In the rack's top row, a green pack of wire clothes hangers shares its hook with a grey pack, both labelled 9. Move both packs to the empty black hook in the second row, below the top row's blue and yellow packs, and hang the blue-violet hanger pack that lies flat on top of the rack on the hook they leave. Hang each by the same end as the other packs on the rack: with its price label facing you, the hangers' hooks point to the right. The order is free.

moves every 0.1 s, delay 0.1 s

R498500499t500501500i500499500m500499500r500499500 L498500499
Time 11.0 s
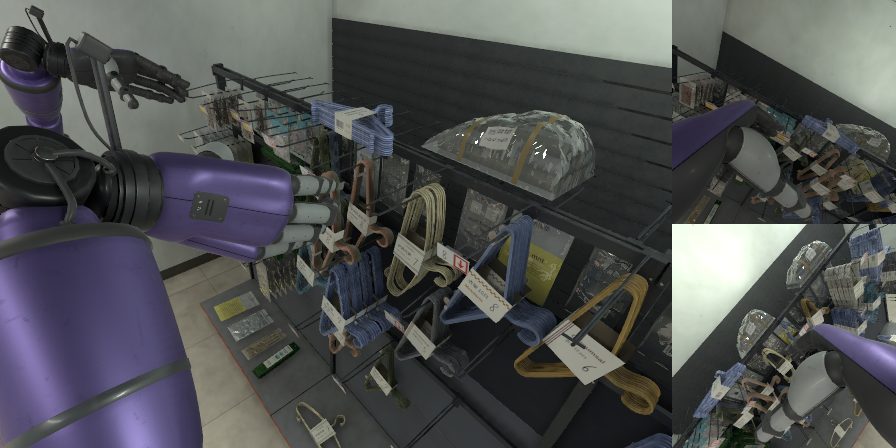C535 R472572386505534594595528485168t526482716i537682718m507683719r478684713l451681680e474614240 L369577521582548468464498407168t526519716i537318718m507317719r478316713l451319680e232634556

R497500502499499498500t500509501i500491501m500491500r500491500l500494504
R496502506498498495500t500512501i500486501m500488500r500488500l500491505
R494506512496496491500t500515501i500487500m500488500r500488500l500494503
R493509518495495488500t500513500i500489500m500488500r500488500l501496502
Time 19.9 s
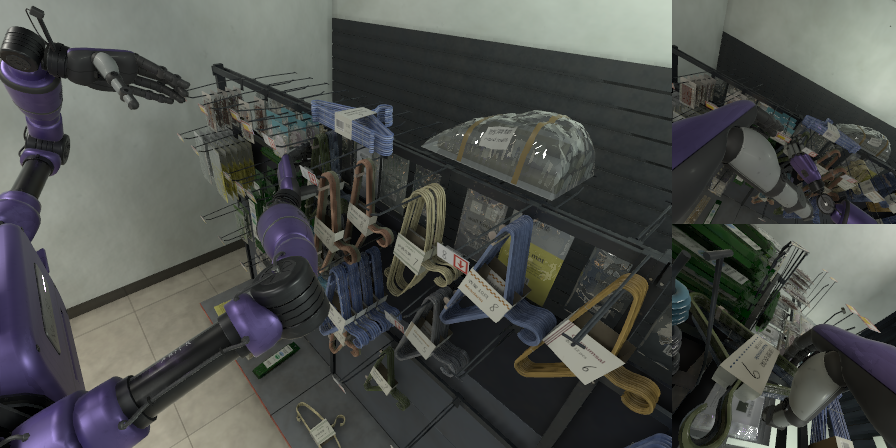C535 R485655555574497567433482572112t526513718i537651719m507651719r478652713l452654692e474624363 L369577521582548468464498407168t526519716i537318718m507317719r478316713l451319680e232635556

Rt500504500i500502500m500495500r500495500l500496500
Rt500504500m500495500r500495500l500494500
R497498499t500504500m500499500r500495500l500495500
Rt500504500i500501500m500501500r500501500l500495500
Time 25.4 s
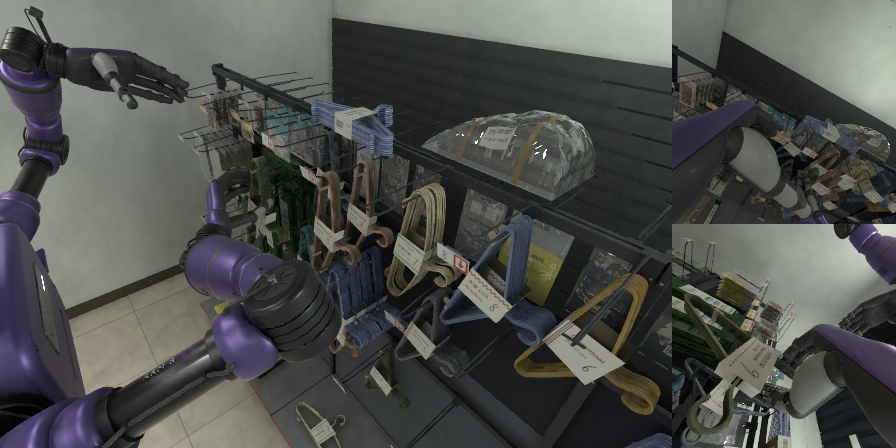C535 R439654502568502574429476566065t527545717i537637719m507636719r478636712l452634691e481609336 L368577521582548467464498407168t526519716i537318718m507317719r478316713l451319680e232635556

R529521457504499510500e527548447
R527521457504500510500e521546449
R527521457504501510500t497527493m500488498r501496500e516546450
R529522456504502509500e512546449
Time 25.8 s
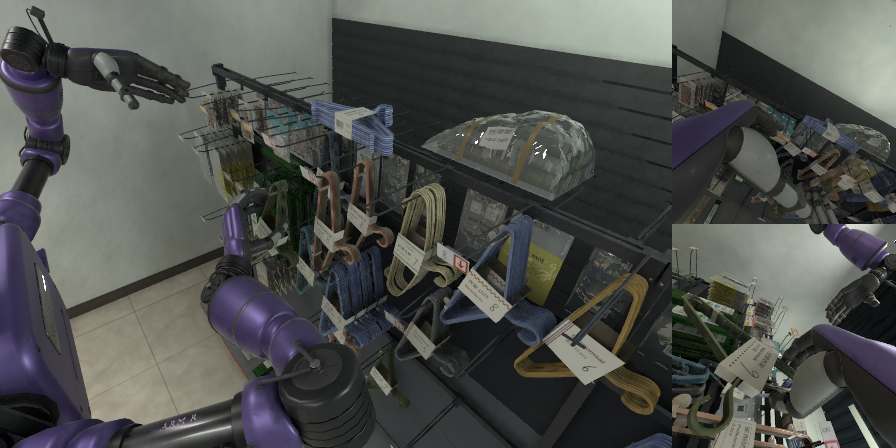C535 R452663484563507577431460561065t527545717i537637719m507636719r478636712l452634691e493627312 L369577521582548467464498407168t526519716i537318718m507317719r478316713l451319680e232635556

R530523456504501509500e507542447
R529523456504501509500e503540445
R528522456504501509500e498536448
R527522456504502509500e495535449
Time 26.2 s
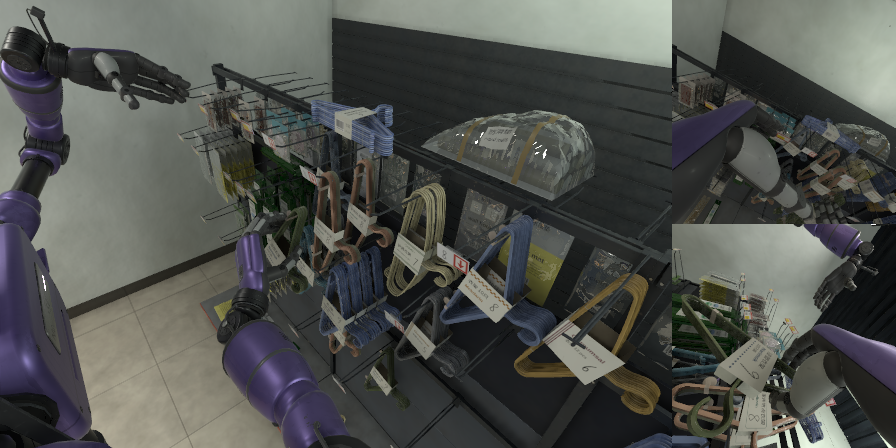C535 R464673466561511578437448557065t526544717i537636719m507636719r479636713l452634691e496644286 L369577521581548467464498407168t526519716i537318718m507317719r478316713l451319680e232635556

R527522456504502508500e492531451
R527523455503502507500e489526455
R527523455503503506500e487522458 Le510503503
R526524456503503505500e486519461
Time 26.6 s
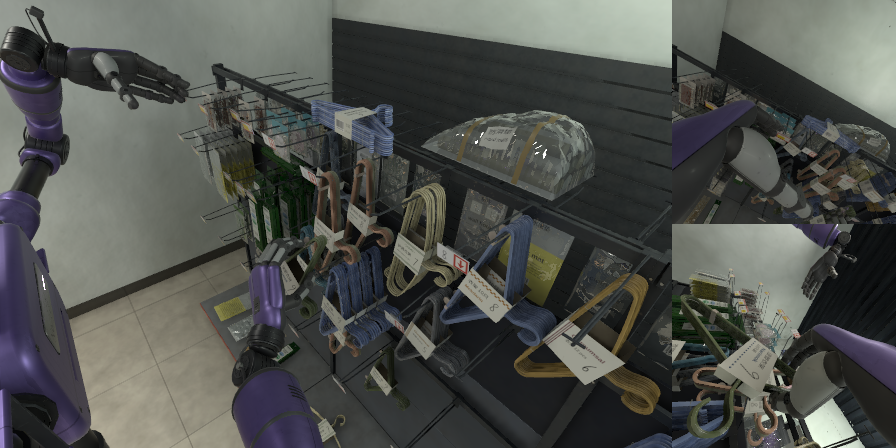C535 R475683448560513579443438553065t526544717i537636719m507635719r479636713l452634691e492656261 L369577521582548467464498407168t526519716i537318718m507317719r478316713l451319680e232635556

R526523456503504504500e486514466
R526524456501504502500e485510470
R526524456500505499500e485509474
R527525457499506496500t500529493i499487499e486508477
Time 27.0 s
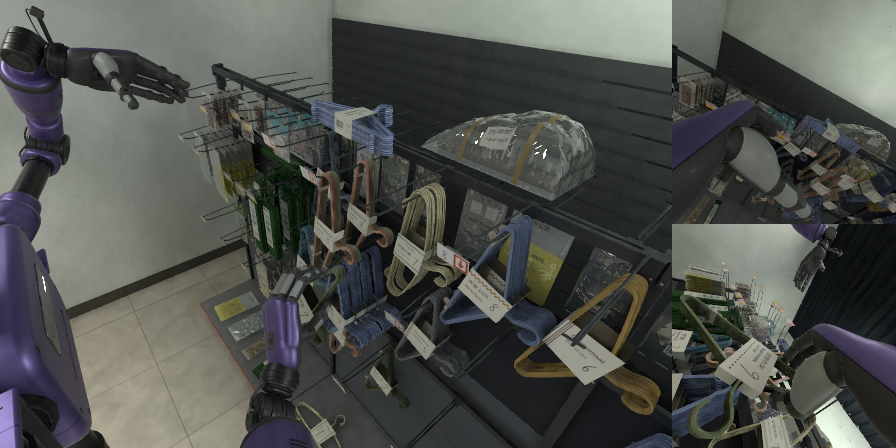C535 R487693430561512578447433552065t526544717i537635719m507635719r479636713l452634691e483663240 L369577521582548467464498407168t526519716i537318718m507317719r478316713l451319680e232635556

R528525458498506493500e487506480
R530526461496506490500e490502485
R534526463494506488500
R538525466492505487500
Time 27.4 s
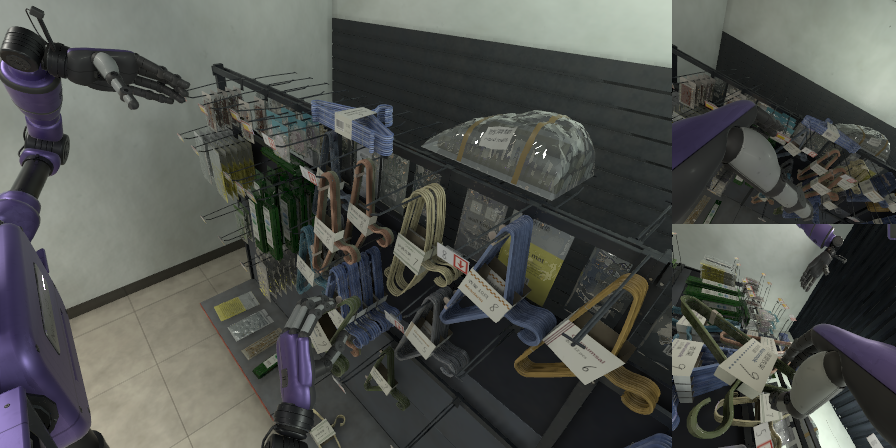C535 R497702414566507575444438555065t526544717i537635719m507635719r479636713l452634691e475665226 L369577521582548468464498407168t526519716i537318718m507317719r478316713l451319680e232635556

R540525467491504487500
R541524468492503488500
R542524469492503490500
R543523471492503491500
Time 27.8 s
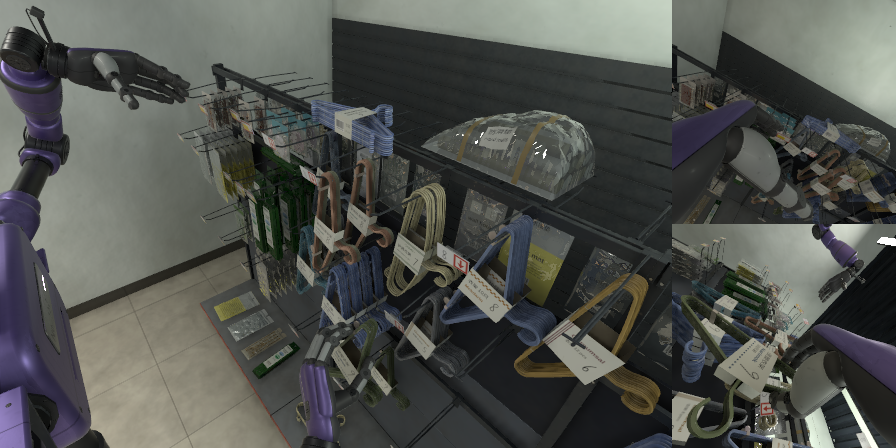C535 R516713399570499572434459563065t526544717i537635719m507635719r479635713l452634691e468665218 L369577521582548467464498407168t526519716i537318718m507317719r478316713l451319680e232635556

R544522472492503492500
R543521472492502493500e510498511
R542520473493502494500e512499514
R537516476494502496500
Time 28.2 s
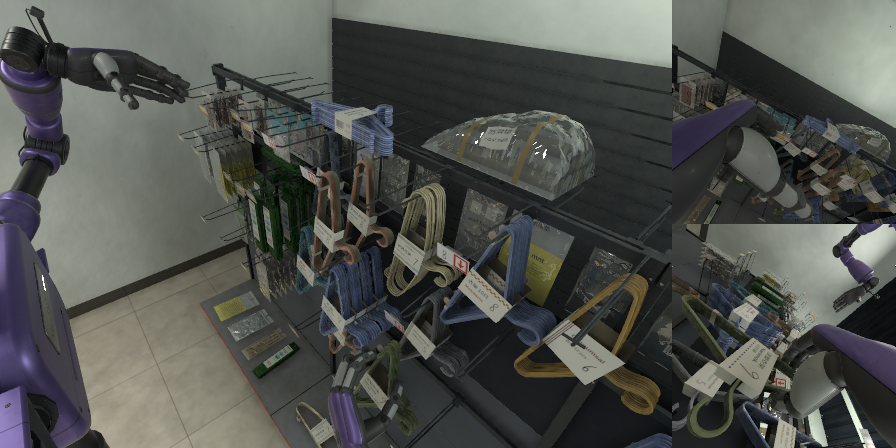C535 R532722389570496572430474567065t526544717i537635719m507635719r479635713l452634691e467664216 L369577521582548468464498407168t526519716i537318718m507317719r478316713l451319680e232635556

R527512483496502498500
R515506490497503499500
R505501496
R500498498
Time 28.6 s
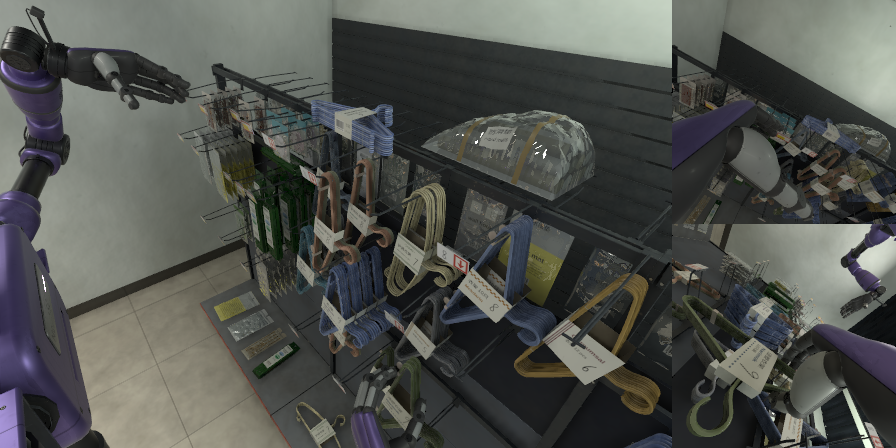C535 R545730380568496573428483567065t526544717i537636719m507635719r479635713l452634691e468664217 L369577521582548468464498407168t526519716i537318718m507317719r478316713l451319680e232635556

hold
hold
hold
hold
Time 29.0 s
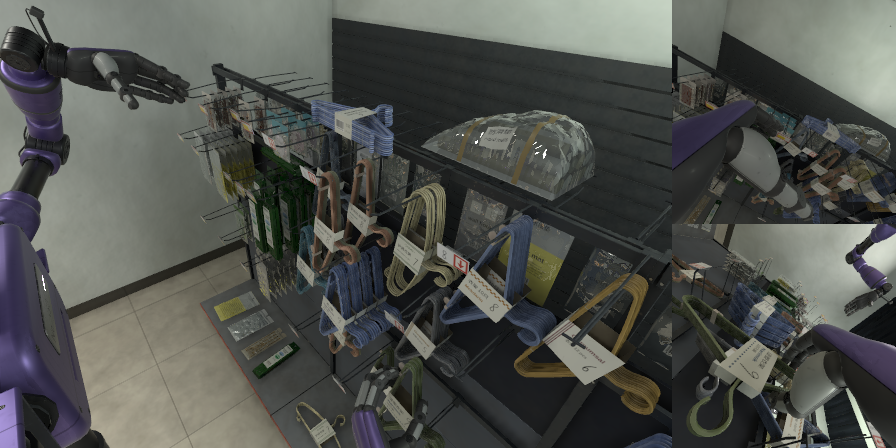C535 R546730380571498571430484569065t526544717i537636719m507635719r479635713l452634691e467664216 L369577521582548468464498407168t526519716i537318718m507317719r478316713l451319680e232635556

R500499499
hold
hold
hold
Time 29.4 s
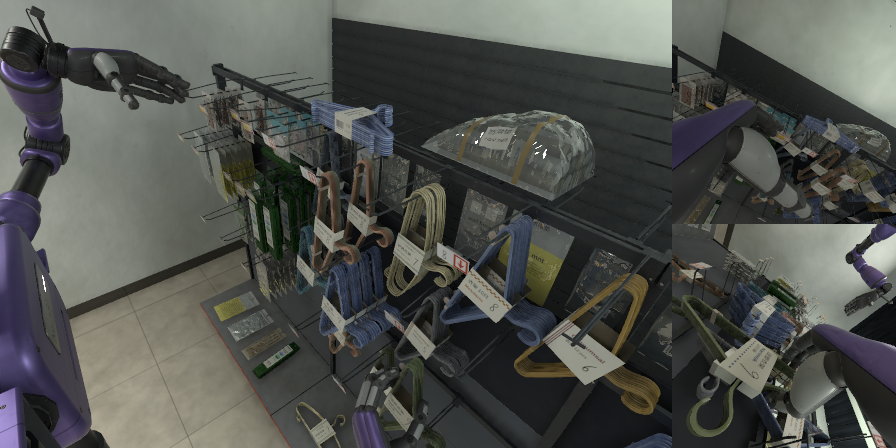C535 R547730380571498571430484569065t526544717i537636719m507635719r479635713l452634691e467664217 L369577521582548468464498407168t526519716i537318718m507317719r478316713l451319680e232635556

R506500490
R513502481
R521504471501500500500
R526504468501501501500
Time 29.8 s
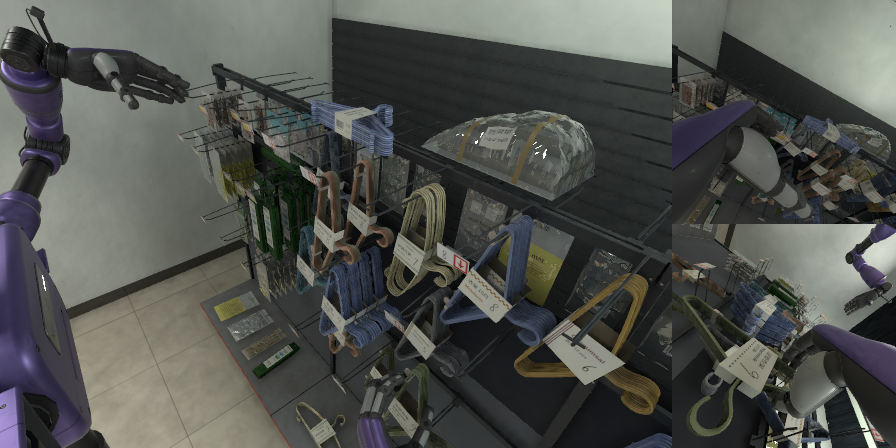C535 R551731375570498571430483569065t527544717i536636719m507635719r479635713l452634691e467664216 L369577521582548468464498407168t526519716i537318718m507317719r478316713l451319680e232635556

R529504473
R528502484
R525500500500502500500
R523498512
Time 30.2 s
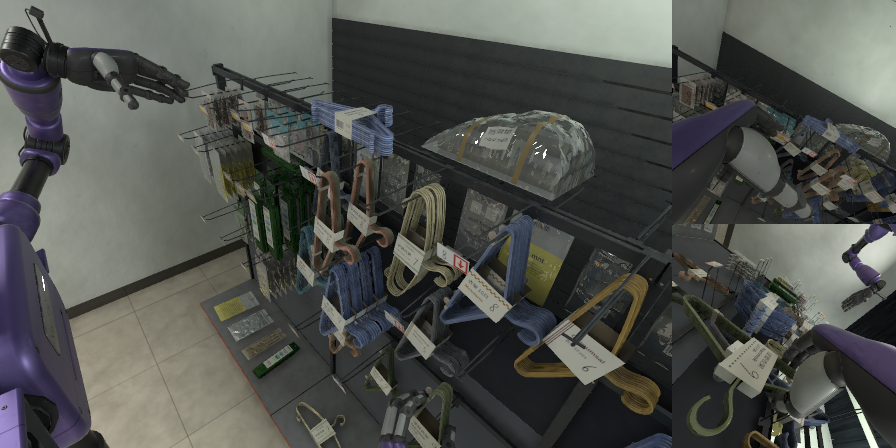C535 R563734365570498572429482568065t527544717i536636719m507635719r479635713l452634691e468664217 L369577521582548468464498407168t526519716i537318718m507317719r478316713l451319680e232635556

R521497517
R519497515
R518497513
R518498514
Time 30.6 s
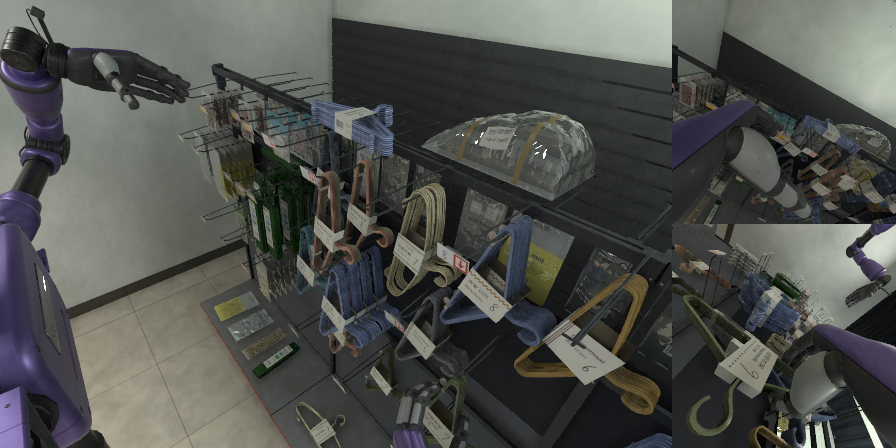C535 R572733372571498571430482569065t527544717i536636719m507635719r479635713l452634691e474665225 L369577521582548468464498407168t526519716i537318718m507317719r478316713l451319680e232635556

R520498516
R522499518
R525499519
R525500519
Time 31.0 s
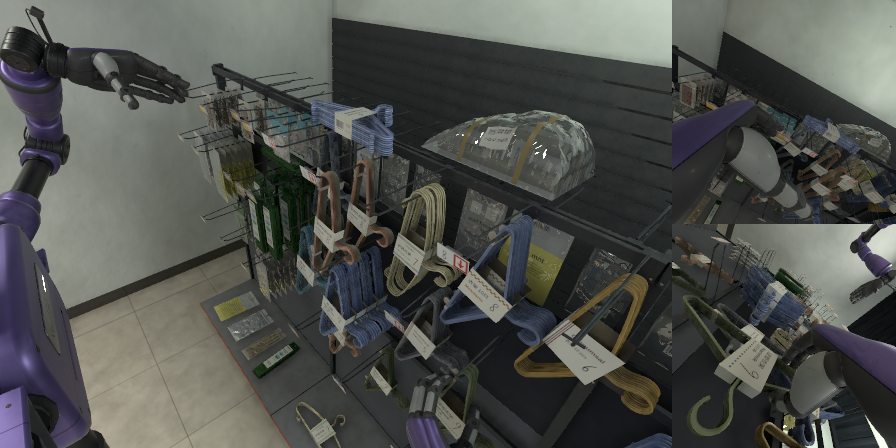C535 R580733378571498571430482569065t527544717i536636719m507635719r479635713l452634691e480667234 L369577521582548468464498407168t526519716i537318718m507317719r478316713l451319680e232635556

R524500519
R524500519
R523501519
R520502516
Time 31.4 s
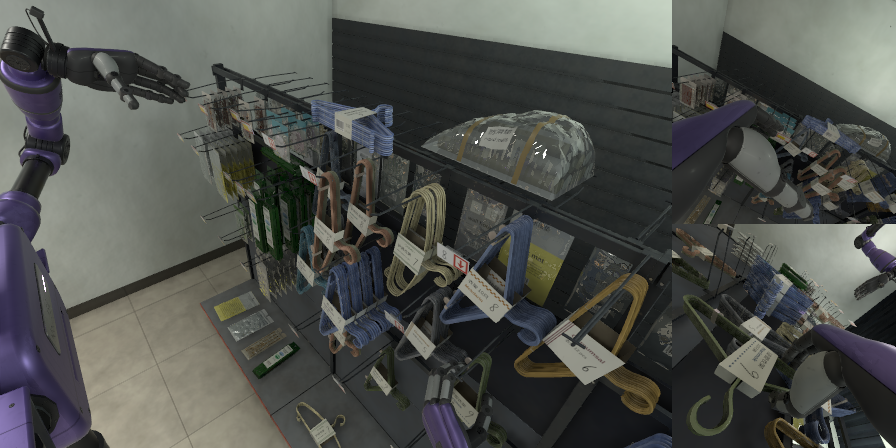C535 R592735387570498571430482569065t527544717i536636719m507635719r479635713l452634691e486669247 L369577521582548468464498407168t526519716i537318718m507317719r478316713l451319680e232635556

R513504511
R506505505
R501503501
hold
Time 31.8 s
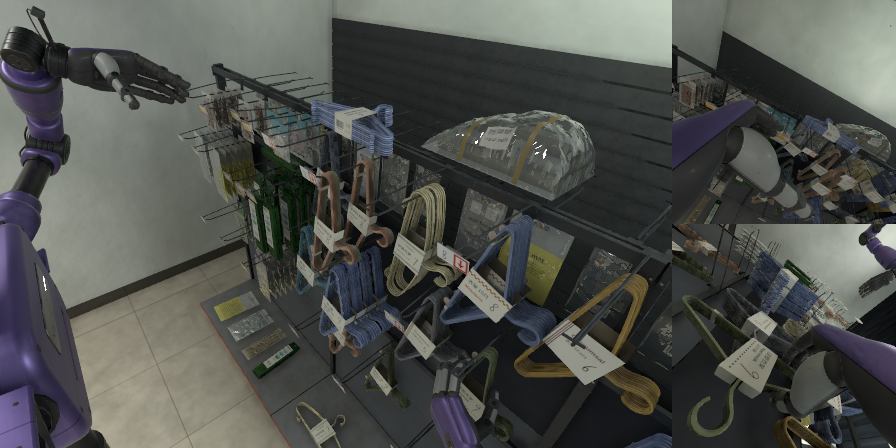C535 R599737393571498571430482569065t526544717i536636719m507635719r479635713l452634691e489672256 L369577521582548468464498407168t526519716i537318718m507317719r478316713l451319680e232635556

Rt501528492r499496500
hold
Rt501521495i500490499m501491499r500497500
Rt500507499i500496500m500497500r501499500
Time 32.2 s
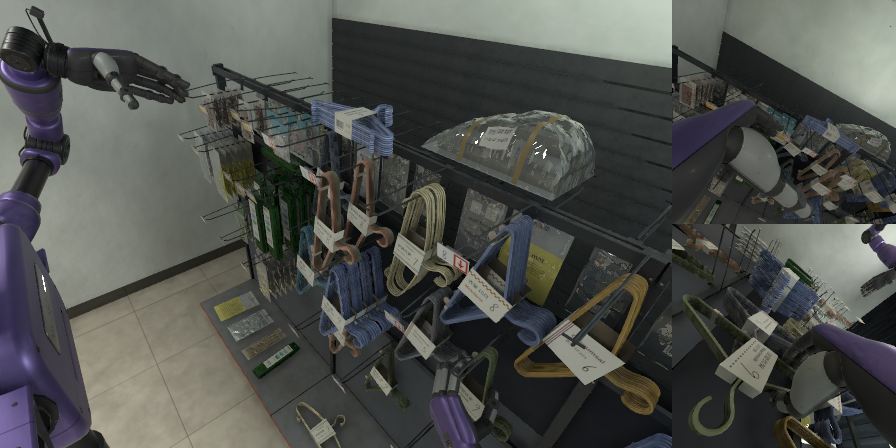C535 R598737393572498570431482570065t526545717i536636719m507635719r478635713l452634691e489672256 L369577521582548468464498407168t526519716i537318718m507317719r478316713l451319680e232635556

Rt500499500i500501500m500501500r501501500l500501500
Rt500498500i500502500m500502500r500502500l500503500
Rt500498500i500503500m500503500r500503500l500504500
Rt501497500i500503500m500503500r500504500l500505500
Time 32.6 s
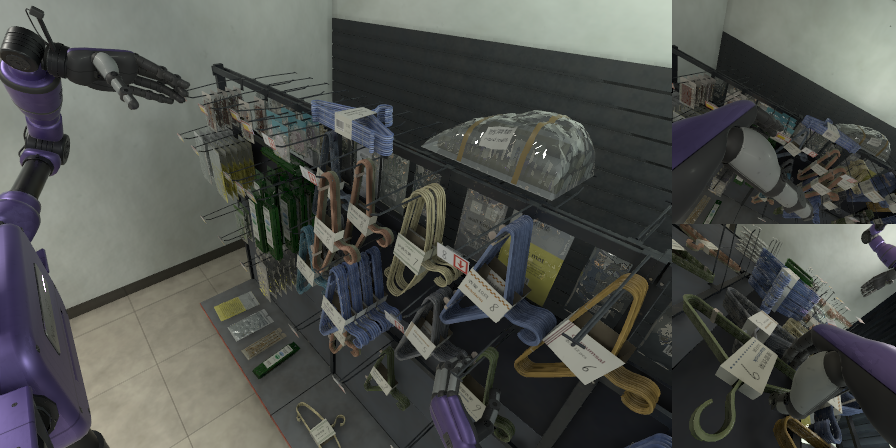C535 R598737393572498570431482570071t525541717i537639720m507638720r478638713l452636691e489672256 L369577521582548468464498407168t526519716i537318718m507317719r478316713l451319680e232635556

Rt501479500i500511499m500512499r500511500l500511500
Rt501468500i500522499m500518500r500519499l500517500
Rt500476500i500515500m500516500r500514499l501510501
Rt500490500i500504500m500505500r500505500
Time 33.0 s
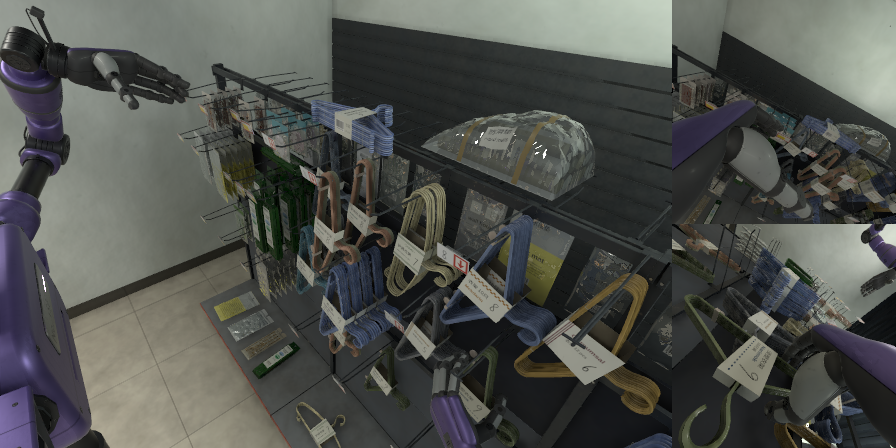C535 R599737393571498570431482570114t526516718i537657719m507654719r478654713l451653691e489672256 L369577521582548468464498407168t526519716i537318718m507317719r478316713l451319680e232635556

R497499498i500494500m500497500r500497500l500502500
R490499492i500494500m500495500
R482499485
R472499477 L497498497
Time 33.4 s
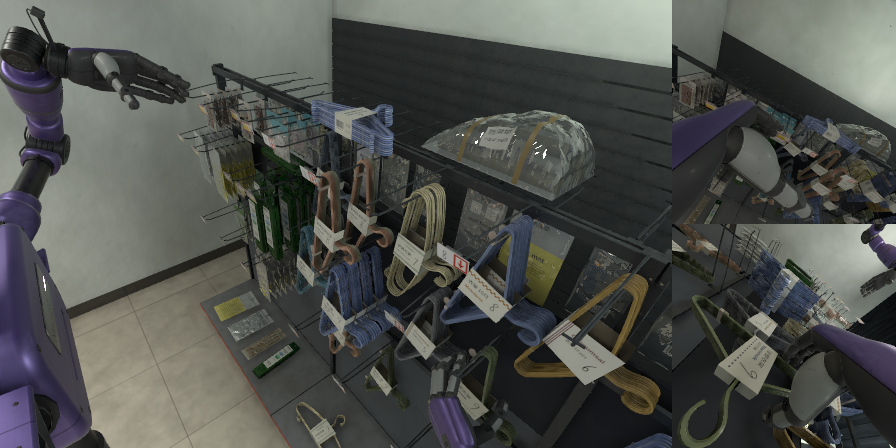C535 R597737392572498570431482570116t526511718i537653719m507654719r478653713l452656691e489672254 L369577521582548468464498407168t526519716i537318718m507317719r478316713l451319680e232635556

R466498472m500499500
R461499469e492497482
R460499468
R459500468
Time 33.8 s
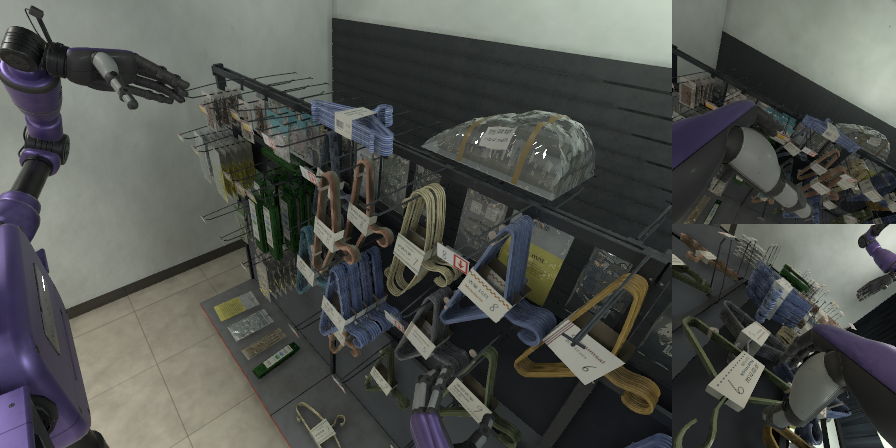C535 R582737380573498568432482572115t526511718i537652719m507652719r478653712l452656691e482668238 L369577521581548467464498407168t526519716i537318718m507317719r478316713l451319680e232635556

R458501468
R455500469503499497500
R452499473505500494500
R449497487507501493500
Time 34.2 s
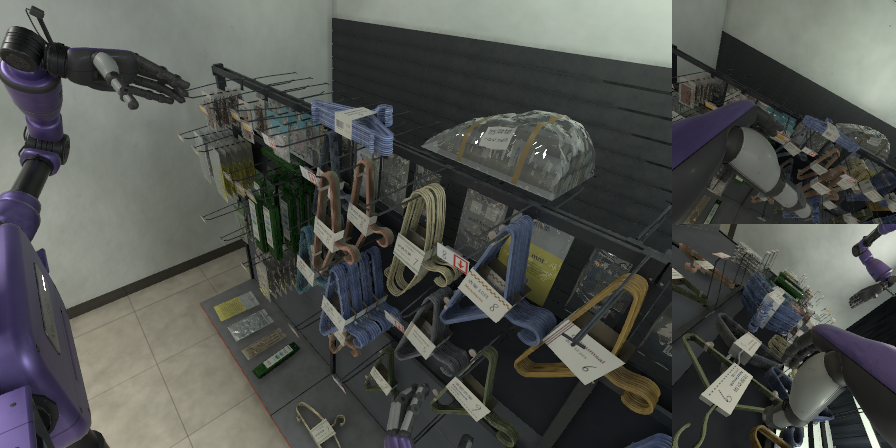C535 R564737367574496567433483572115t526511718i537652719m507652719r478653712l452656691e471666221 L369577521581548467464498407168t526519716i537318718m507317719r478316713l451319680e232635556

R449493503509501493500
R453489521510501493500
R458487532509500494500e521510526
R462484539507500496500
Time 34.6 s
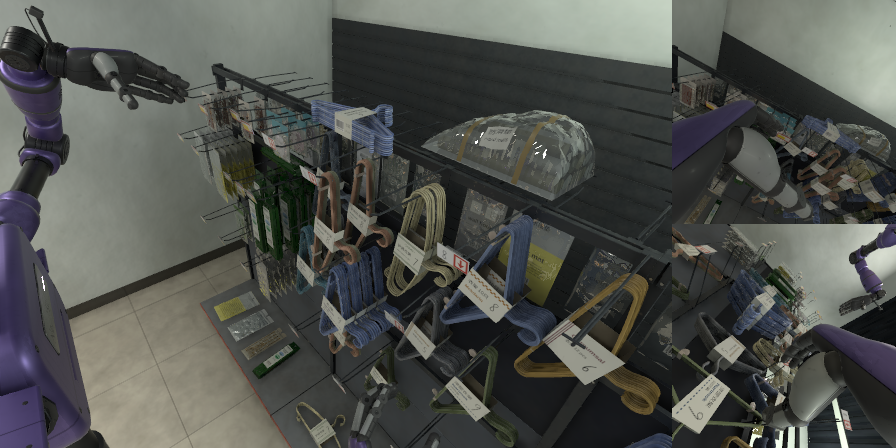C535 R544733370575480563434480572115t526511718i537652719m507652719r478653712l452656691e466668216 L369577521581548468464498407168t526519716i537318718m507317719r478316713l451319680e232634556

R465482540506499496500
R465482540506499496500
R466481540505498497500
R467481541504498497500e523510535
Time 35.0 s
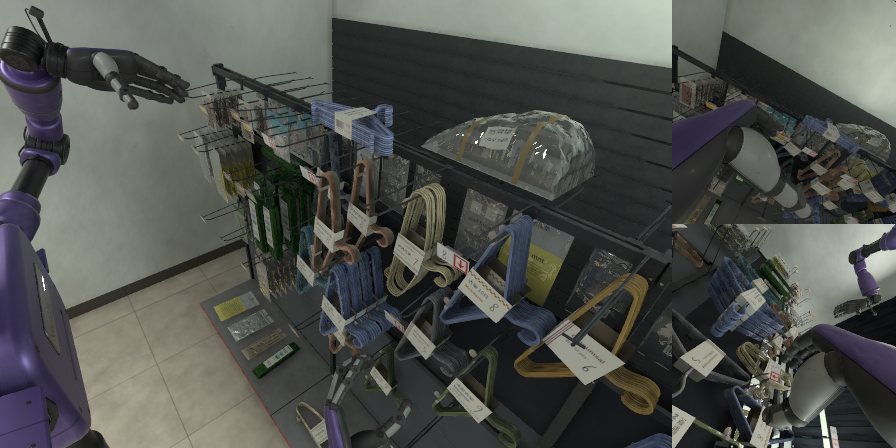C535 R529725387575471559435477572115t526511718i537652719m507652719r478653712l452656691e472672224 L368577521582548468464498407168t526519716i537318718m507317719r478316713l451319680e232635556

R467481542503498497500e523510537
R466480542503498497500e522511538
R465480540503499498500e520512537
R465479539503499498500e520511539
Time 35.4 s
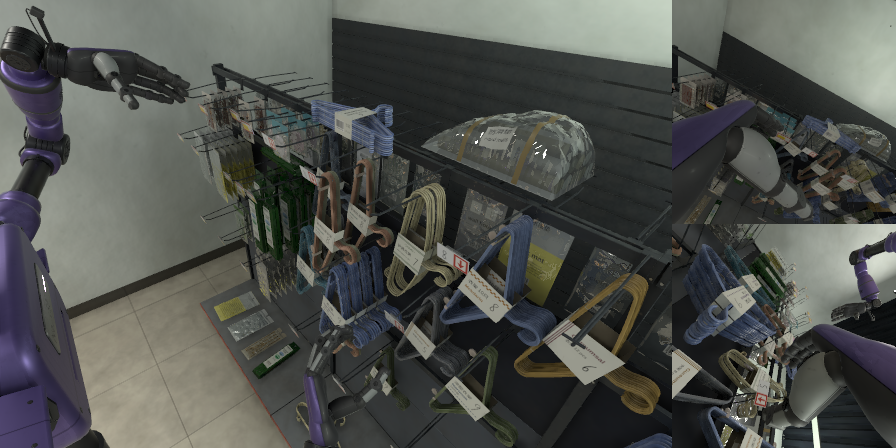C535 R516716404575465557434476571115t526511718i537652719m507652719r478653712l452656691e478676234 L369577521582548468464498407168t526519716i537318718m507317719r478316713l451319680e232634556

R465480539502498498500e519511540
R465479539502498498500e518511541
R464478539502498498500e517510542
R463478538501498498500e516508543
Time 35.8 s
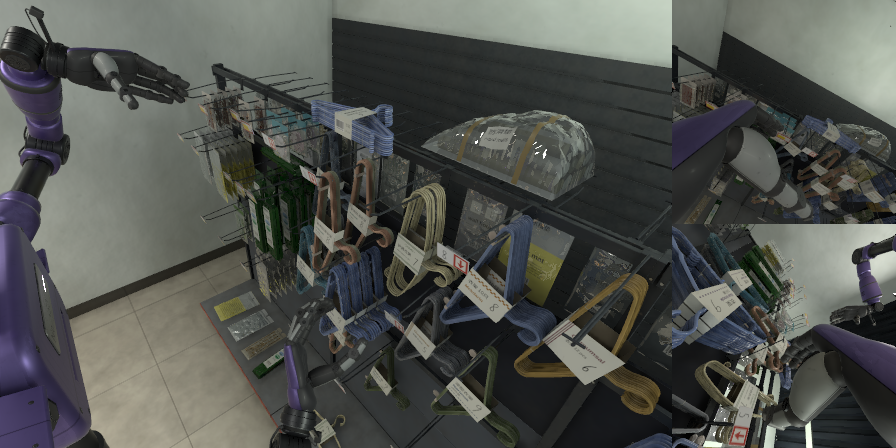C535 R502707421575462555435475572115t526511718i537652719m507652719r478653712l452656691e484680247 L369577521582548468464498407168t526519716i537318718m507317719r478316713l451319680e232635556

R463478538501498498500
R463478537501497498500
R463478537500497498500e512506545
R463477537500497498500e511504548
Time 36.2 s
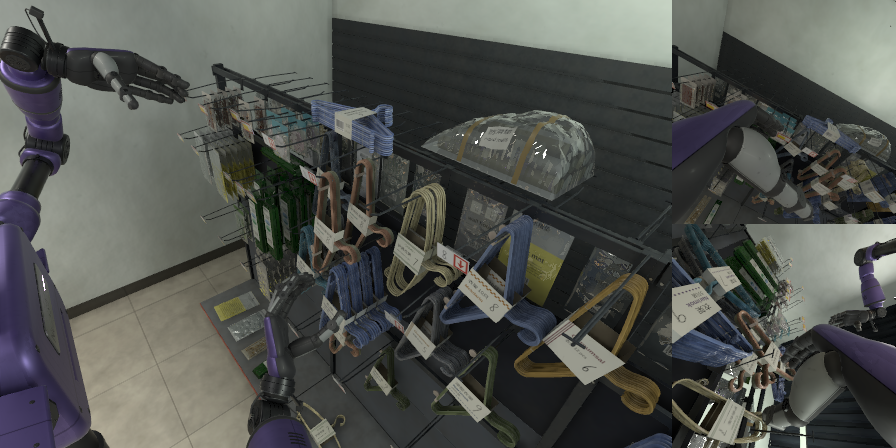C535 R487698437574459554434476571115t526511718i537652719m507652719r478653712l452656691e489685263 L369577521582548468464498407168t526519716i537318718m507317719r478316713l451319680e232634556

R463476537500498498500e510503549
R462476537e508504549
R462476537e507501550
R463476536499497499500e505498550
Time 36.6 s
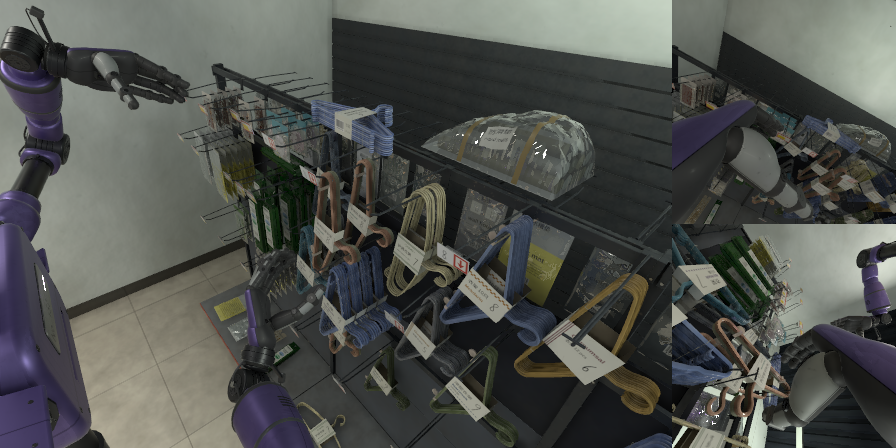C535 R473689453573458554434477572115t526511718i537652719m507652719r478653712l452656691e493687282 L369577521582548468464498407168t526519716i537318718m507317719r478316713l451319680e232634556

R463475536e504495549
R464475537498497499500e501494551
R464474538498498500500e500491552
R465474539498497501500e498489551
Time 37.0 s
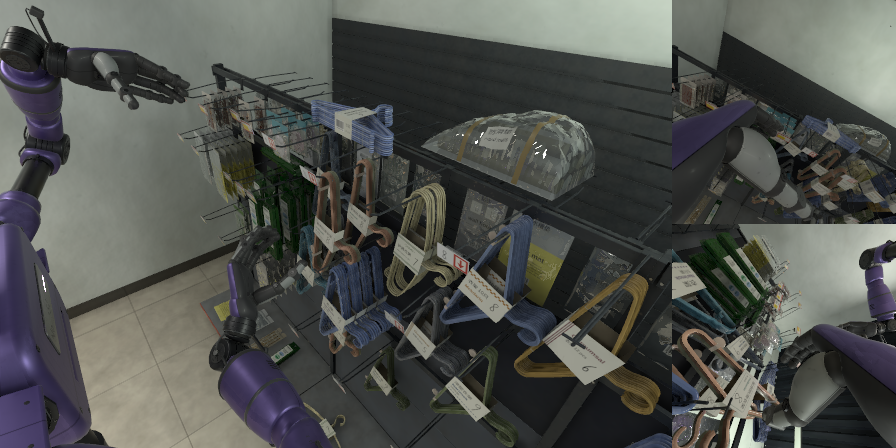C535 R458679469573459555434480573115t526511718i537652719m507652719r478653712l452656691e494687303 L369577521582548468464498407168t526519716i537318718m507317719r478316713l451319680e232634556

R466473539497497501500e496486550
R469474540496497501500e496482546
R472472541497497502500e494478546
R476472543496496503500e493476541
